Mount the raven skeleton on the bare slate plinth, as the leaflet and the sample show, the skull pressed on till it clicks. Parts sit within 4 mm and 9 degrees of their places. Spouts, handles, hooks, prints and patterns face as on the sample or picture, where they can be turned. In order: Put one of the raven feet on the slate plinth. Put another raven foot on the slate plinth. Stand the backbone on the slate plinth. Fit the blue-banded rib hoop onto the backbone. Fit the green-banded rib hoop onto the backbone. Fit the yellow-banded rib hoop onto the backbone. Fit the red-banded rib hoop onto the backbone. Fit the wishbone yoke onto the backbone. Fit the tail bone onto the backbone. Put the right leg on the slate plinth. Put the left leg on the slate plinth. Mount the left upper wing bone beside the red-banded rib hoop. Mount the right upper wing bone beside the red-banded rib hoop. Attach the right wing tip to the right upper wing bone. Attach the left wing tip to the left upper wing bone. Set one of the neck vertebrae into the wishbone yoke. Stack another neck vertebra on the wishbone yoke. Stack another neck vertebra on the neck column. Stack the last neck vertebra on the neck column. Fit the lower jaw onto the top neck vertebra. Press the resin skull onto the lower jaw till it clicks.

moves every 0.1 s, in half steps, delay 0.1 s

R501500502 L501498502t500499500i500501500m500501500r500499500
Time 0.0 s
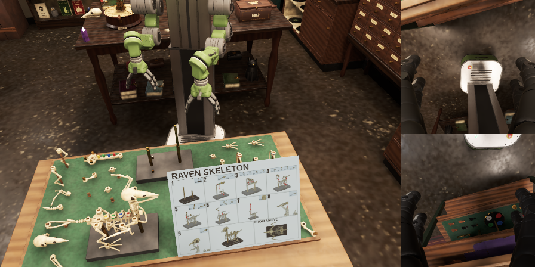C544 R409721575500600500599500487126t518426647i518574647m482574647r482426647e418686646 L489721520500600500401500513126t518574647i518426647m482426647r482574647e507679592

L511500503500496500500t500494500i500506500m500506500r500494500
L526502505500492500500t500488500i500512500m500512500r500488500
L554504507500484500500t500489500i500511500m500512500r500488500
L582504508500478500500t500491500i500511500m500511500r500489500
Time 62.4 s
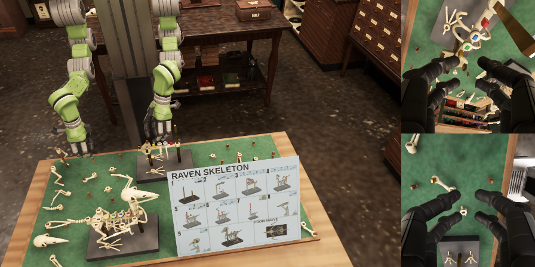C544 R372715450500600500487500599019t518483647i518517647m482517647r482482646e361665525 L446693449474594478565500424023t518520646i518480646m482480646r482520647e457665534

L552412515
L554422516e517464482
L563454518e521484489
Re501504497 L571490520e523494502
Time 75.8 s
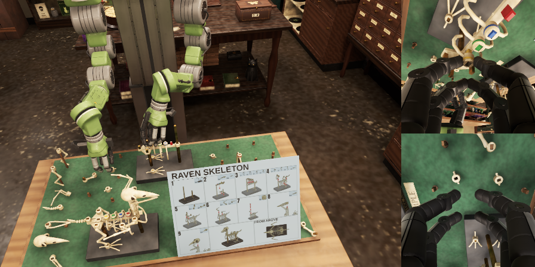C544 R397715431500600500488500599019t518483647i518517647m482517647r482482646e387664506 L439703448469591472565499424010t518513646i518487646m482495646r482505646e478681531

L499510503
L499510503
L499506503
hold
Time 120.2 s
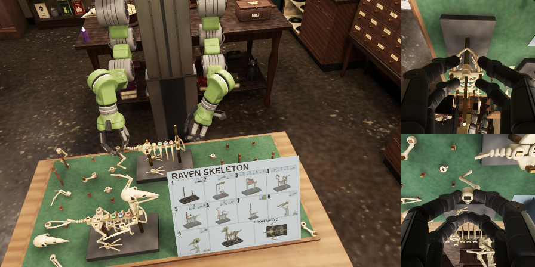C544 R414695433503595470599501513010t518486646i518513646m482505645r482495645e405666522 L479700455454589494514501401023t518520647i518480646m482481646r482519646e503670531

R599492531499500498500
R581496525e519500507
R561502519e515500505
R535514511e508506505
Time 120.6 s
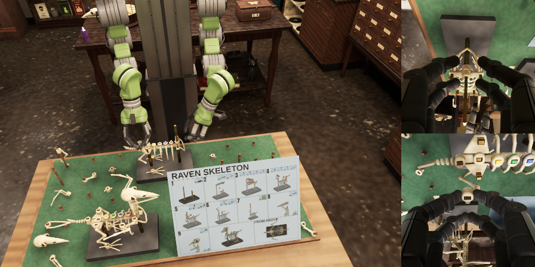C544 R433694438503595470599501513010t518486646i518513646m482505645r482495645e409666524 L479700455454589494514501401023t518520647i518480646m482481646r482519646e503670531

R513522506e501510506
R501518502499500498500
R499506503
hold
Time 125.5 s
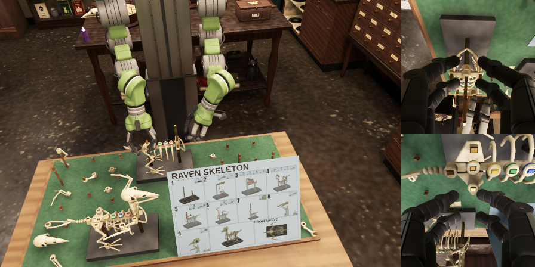C544 R433701438503596473599501514024t518480646i518520646m482519647r482481647e410668524 L479700455454589494514501401023t518520647i518480646m482481646r482519646e503670531

R390480490492494498500
R385480489493494500500e474494504
R385480489491494501500e476490503 Le500500500
R386482491491494501500
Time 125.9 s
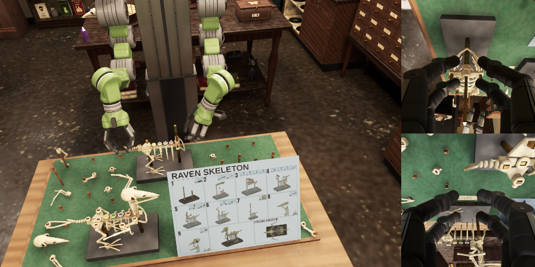C544 R412696436506595468598500518024t518480646i518520646m482519647r482481647e404668527 L478700455454589494514501401023t518520647i518480646m482481646r482519646e503670531

R386488498491494501500
R385494505490494499500
R385506515490496499500
R387514523491496501500
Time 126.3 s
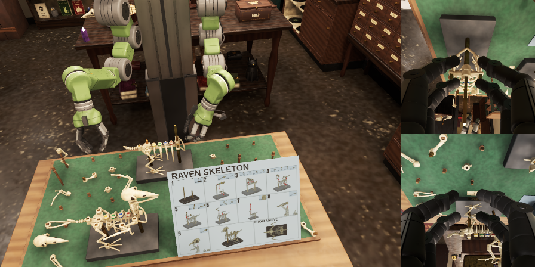C544 R389694434509592462597500523024t518480646i518520646m482519647r482481647e399667527 L479700455454589494514501401023t518520647i518480646m482481646r482519646e503670531

R392524534494496501500
R398532540493496500500
R402538547493496500500
R404540550494496501500
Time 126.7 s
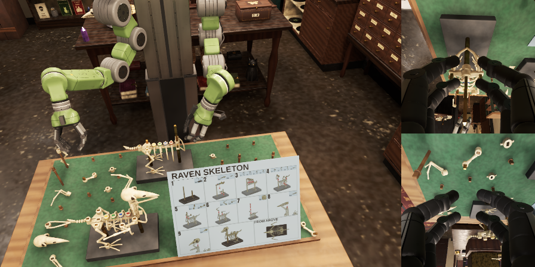C544 R366698440511590458597501526024t518480646i518520646m482519647r482481647e395669529 L478700455454589494514501401023t518520647i518480646m482481646r482519646e503670531

R410540549494496501500
R417536544494496501500e476530503 Le499498498
R438528536496498500500
R458518524
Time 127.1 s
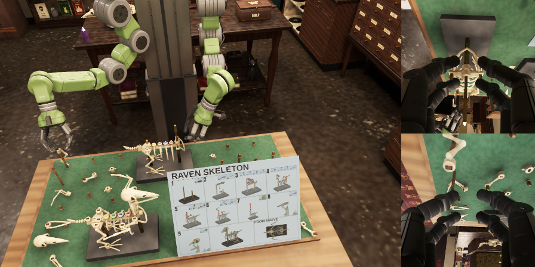C544 R347707449512588454596502529024t518480646i518520646m482519647r482481647e391673532 L478700455454589494514501401023t518520647i518480646m482481646r482519646e503669531

R480506513498500501500
hold
hold
hold
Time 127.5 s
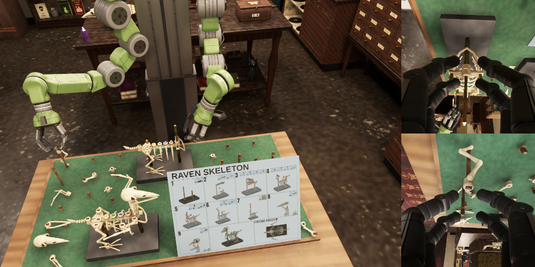C544 R341709452513587453595502530024t518480646i518520646m482519647r482481647e389675532 L478700455454589494514501401023t518520647i518480646m482481646r482519646e503669531

R501498502
hold
R499504503
R502514503
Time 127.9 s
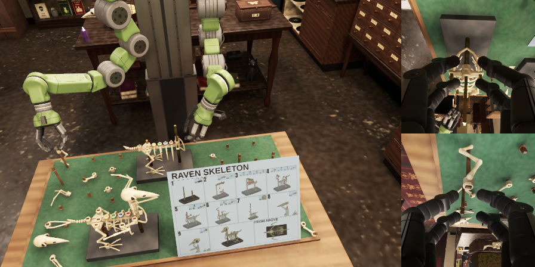C544 R342709452512587453595503530024t518480646i518520646m482519647r482481647e389675531 L478700455454589494514501401023t518520647i518480646m482481646r482519646e503669531

R502522503498500501500
R502524503
R501516502
R501506502
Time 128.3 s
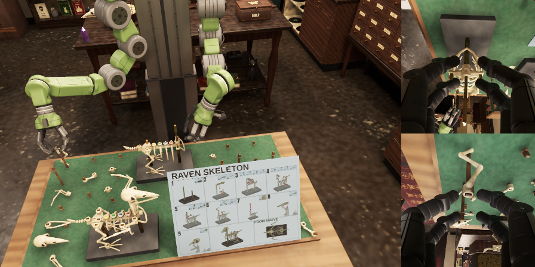C544 R342713452512587452595503530024t518480646i518520646m482519647r482481647e389680532 L478700455454589494514501401023t518520647i518480646m482481646r482519646e503669531

hold
hold
Rt500504500i500496500m500495500r500505500
hold
Rt500504500i500496500m500495500r500505500
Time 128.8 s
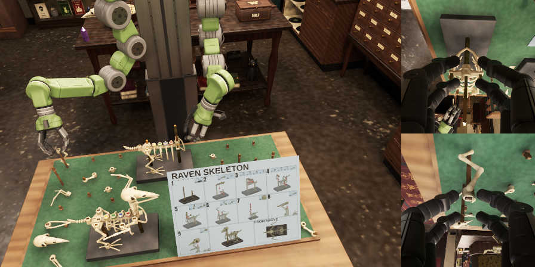C544 R341714452512587452595503530022t518481646i518519646m482519647r482481647e389681532 L478700455454589494514501401023t518520647i518480646m482481646r482519646e503669531

Rt500504500i500495500m500495500r500505500
Rt500504500m500495500r500505500
Rt500499500i500501500m500495500r500505500
Ri500501500m500495500r500505500
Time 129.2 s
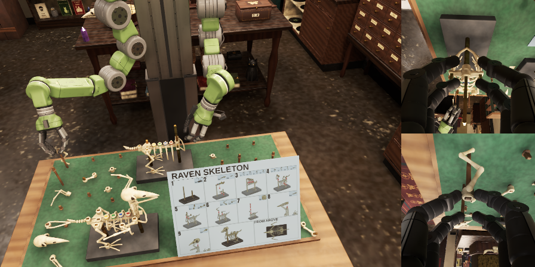C544 R341714452512587452595503530014t518485647i518515647m482512647r482488647e389681532 L478700455454589494514501401023t518520647i518480646m482481646r482519646e503669531

Rm500495500r500505500
Rm500494500r500506500
Rt500507498i500489496m500490496r500510496
Rt500502500i500497499m500497499r500503499
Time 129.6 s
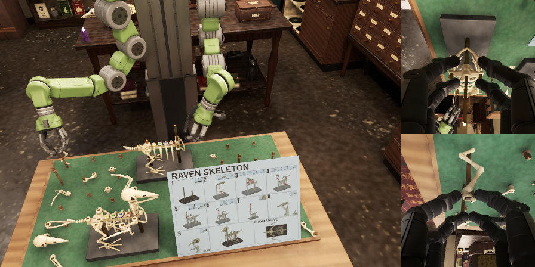C544 R342714452512587452595503530017t518484646i518516647m482507647r482493647e389681532 L478700455454589494514501401023t518520647i518480646m482481646r482519646e503669531

Rm500496498r500504498
Rt500508497i500487495m500485493r500515493
Rt501516493i500476489m500475486r500525486
Rt501519490i500471485m500470481r500530481
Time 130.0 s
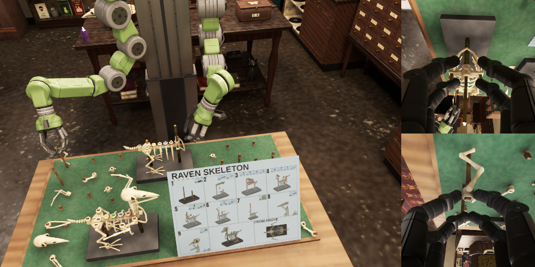C544 R342714452512587452595503530013t518485646i518515646m482506647r482494647e389681532 L478700455454589494514501401023t518520647i518480646m482481646r482519646e503669531

Rt500518491m500471482r500529482
R501496502t500518491m500471482r500529482
R501488502
R501480502
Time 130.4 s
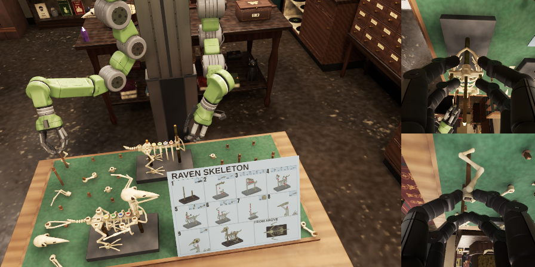C544 R342714452512587452595503530010t518487646i518513646m482505646r482495646e389681532 L478700455454589494514501401023t518520647i518480646m482481646r482519646e503669531

R501472502
R501466502
R501460502
R502446503
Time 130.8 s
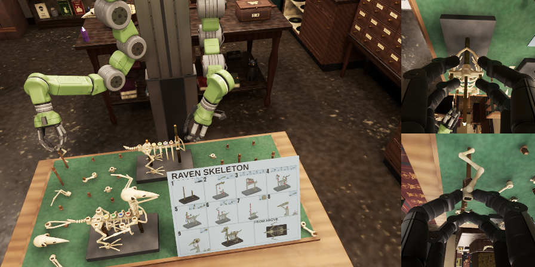C544 R342709452512587452595503530010t519487646i518513646m482505646r482495646e388680531 L478700455454589494514501401023t518520647i518480646m482481646r482519646e503669531

R501424502
R506412501
R513416499
R538430493
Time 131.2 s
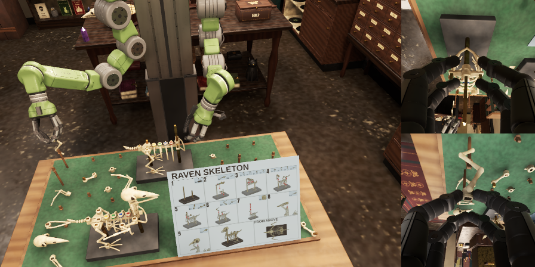C544 R342696452512587452595503530010t519487646i518513646m482505646r482495646e385675529 L478700455454589494514501401023t518520647i518480646m482481646r482519646e503669531

R568448484502500499500
R591460476
R602464475503498498500
R606464474
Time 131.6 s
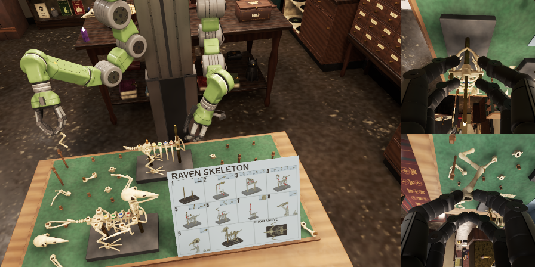C544 R353684449512587453596503529010t519487646i518513646m482505646r482495646e388672527 L478700455454589494514501401023t518520647i518480646m482481646r482519646e503669531

R606462474
R605462475502500499500
R605462475503500498500
R604462474i501472485
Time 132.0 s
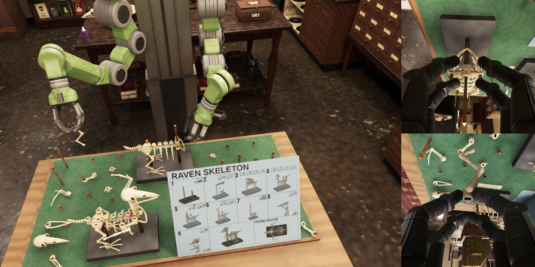C544 R375677443512588454595502530010t519487646i518513646m482505646r482495646e394670525 L478700455454589494514501401023t518520647i518480646m482481646r482519646e503669531

R605462473i501472485
R603464476502498499500i501472485e524476478
R599468481i502472485e526474481 Le500504496
R594484500i502472485e526486500
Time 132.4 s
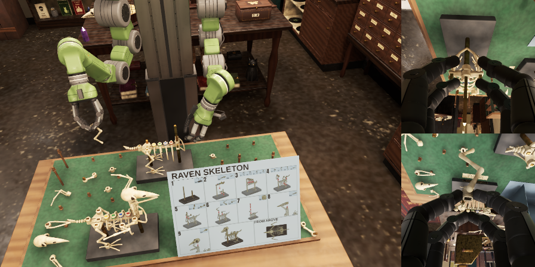C544 R396670437512589456595502530010t519487646i518513646m482505646r482495646e399666521 L478700455454589494514501401023t518520647i518480646m482481646r482519646e503669531

R591508526501500497500i502472485e527506528
R589522546i502472485e524516546
R590534555i502472485e521528548 Le501500497
R591534556t499518491i502472485
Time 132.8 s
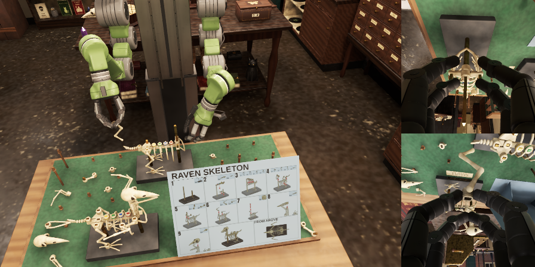C544 R415670441513589456595501530010t519487646i518513646m482505646r482495646e404666525 L479700455454589494514501401023t518520647i518480646m482481646r482519646e503670531

R589534553i502472485
R571538543502498499500i502472485
R548550529i502472485
R525566518i502472485
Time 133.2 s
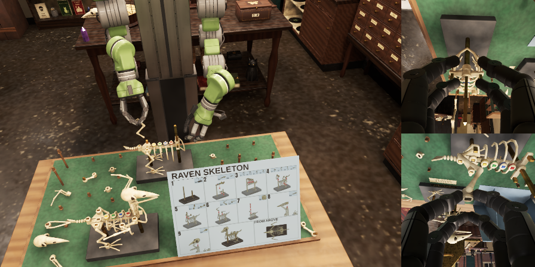C544 R433677451513589456595501530010t518487646i518513646m482505646r482495646e407672534 L479700455454589494514501401023t518520647i518480646m482481646r482519646e503670531

R510582508i502472485
R500580504i502472485
R498562501i502472485
R498536501i502472485
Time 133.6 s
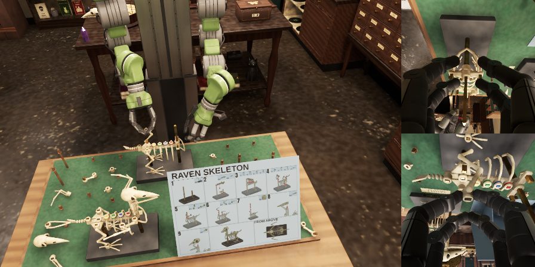C544 R436693453514589457595500531010t518487646i518513646m482505646r482495646e405681539 L479700455454589494514501401023t518520647i518480646m482481646r482519646e503670531

R499514503i502472485
Ri502472485
Ri502472485
Ri502472485
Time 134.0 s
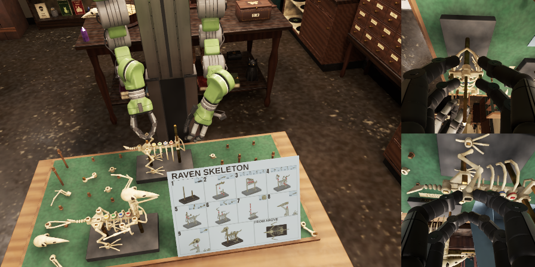C544 R436697453514589457595500531010t518487646i518513646m482505646r482495646e405683541 L479700455454589494514501401023t518520647i518480646m482481646r482519646e503670531

R498502501i502472485
R497506502497502499500i502472485
R497508502t501518491i502472485
R498510504497502499500i502472485
R495510503496500500500i502472485
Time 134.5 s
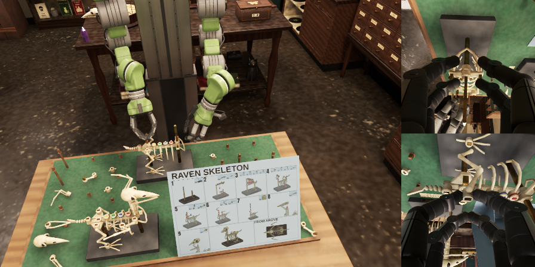C544 R435699453514589456595500530010t518487646i518513646m482505646r482495646e404684542 L479700455454589494514501401023t518520647i518480646m482481646r482519646e503670531

R495512503i502472485
R497512502497500499500i502472485
R499512503i502472485
R501512502i502472485
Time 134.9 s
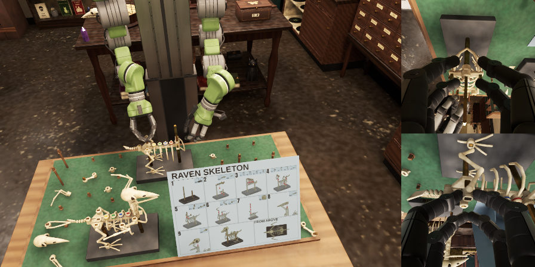C544 R435701453514588454596501530010t519487646i518513646m482505646r482495646e403685545 L479700455454589494514501401023t518520647i518480646m482481646r482519646e503670531

R501510502i502472485
R499510503i502472486
R499512503i502472486
R501514502i502472486
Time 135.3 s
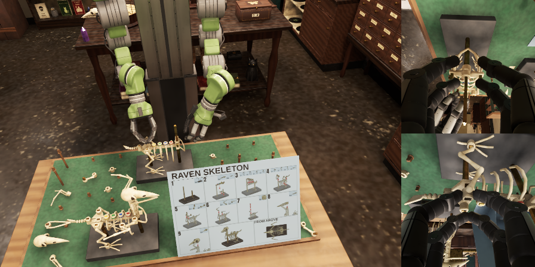C544 R435703453514588454596501530010t519487645i518513646m482505646r482495646e403685545 L479700455454589494514501401023t518520647i518480646m482481646r482519646e503670531

R501514502i502472486
R501514502i502472486
R501514502i502473486
R501512502i502473486
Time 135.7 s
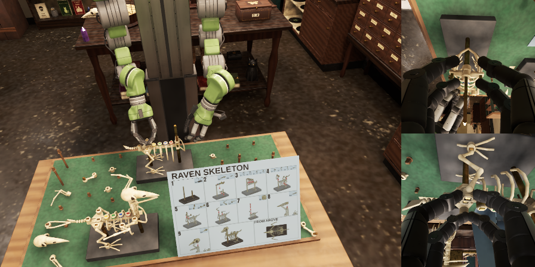C544 R435705453514588454596501529010t518487645i518513646m482505646r482495646e403686546 L479700455454589494514501401023t518520647i518480646m482481646r482519646e503670531

Ri502472486
Ri502472486
Ri502473486
Ri502473486
R501504502i502473486
R499502503t500516492i502475487m500473484r500527484
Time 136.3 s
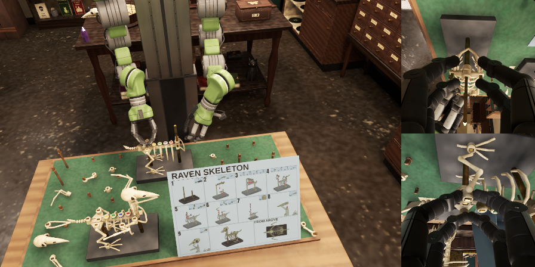C544 R435706453514588454596501530010t518487645i518513646m482505646r482495646e403686546 L479700455454589494514501401023t518520647i518480646m482481646r482519646e503670531

R501500502t500507497i501488495m500487494r500513494
Rt500499500i500500501m500500501r500500501
Ri500501500m500501500r500499500
Rt500499500i500502500m500501499r500499499
Rt500499500i500502500m500501499r500499499
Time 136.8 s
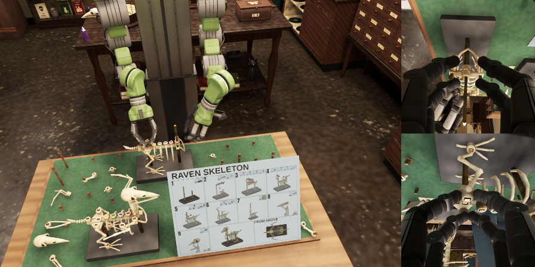C544 R435706453514588454596501529014t518485646i518515647m482507648r482493648e403686546 L479700455454589494514501401023t518520647i518480646m482481646r482519646e503670531

R499500503t500497500i500504500m500503500r500497500
Rt500493500i500506500m500511500r500489500
Rt500493501i500504500m500512500r500488500
Rt500497501i500501500
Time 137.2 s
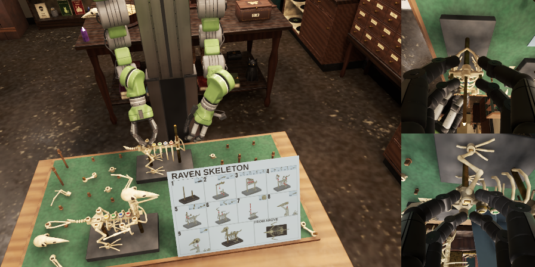C544 R435706453514588454596501530021t518481646i518518646m482511647r482489647e403686547 L479700455454589494514501401023t518520647i518480646m482481646r482519646e503670531

Rt500501500m500508500
R501488502t500503500m500507501
R501474502t500501500m500504501
R491464494503500501500t500501500i500498500m500498500r500504499
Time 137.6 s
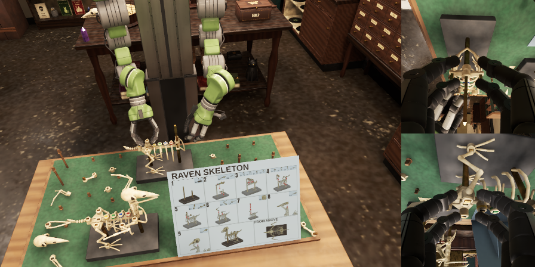C544 R435705453514588454596500529025t518479646i518520646m482519646r482480647e403686546 L479700455454589494514501401023t518520647i518480646m482481646r482519646e503670531

R478466483506500501500t500505498i500492497m500490497r500509497
R458472462511500503500t500501500i500501500m500499500r500499500
R436480446518500506500i500502501r500497501
R419486437520500506500
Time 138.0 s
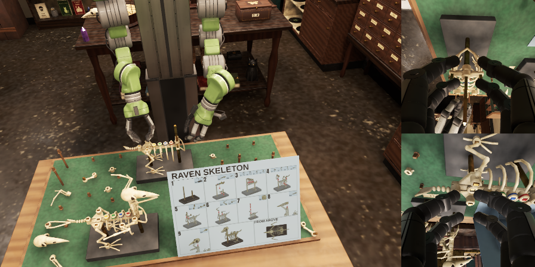C544 R431699450513590457596500530017t518482645i518515645m482515645r482485645e405683539 L479700455454589494514501401023t518520647i518480646m482481646r482519646e503670531

R407490437520500506500
R399496447518500506500
R394500458516500507500
R394506469513500506500
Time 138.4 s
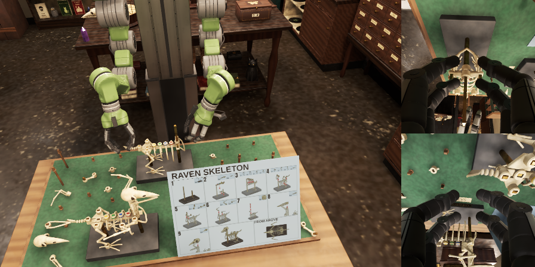C544 R413697437510595471595499530022t518481646i518519647m482519647r482481647e404676522 L479700454454589494514501401023t518520647i518480646m482481646r482519646e503670531

R398508476510500505500
R417508483508502505500
R442506489505502504500
R471504495
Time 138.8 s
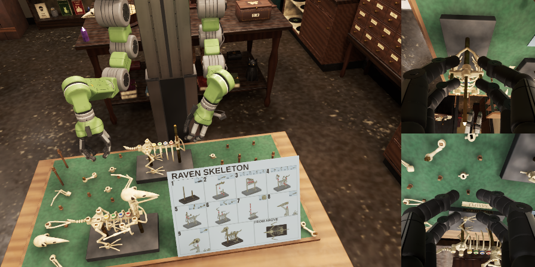C544 R392699431507598479595499530022t518481646i518519647m482519647r482481647e399671513 L478700455454589494514501401023t518520647i518480646m482481646r482519646e503670531

R490500499501500502500
hold
R502498503
hold
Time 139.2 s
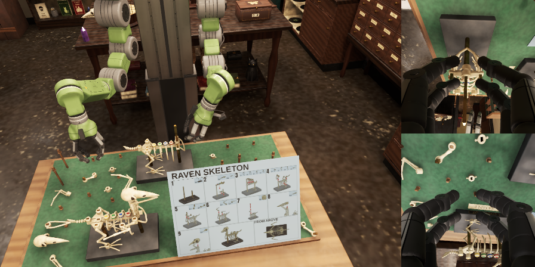C544 R388700430506598481595500530022t518481646i518519647m482519647r482481647e397670512 L478700455454589494514501401023t518520647i518480646m482481646r482519646e503670531

hold
B500502502
B501510511
B503523527
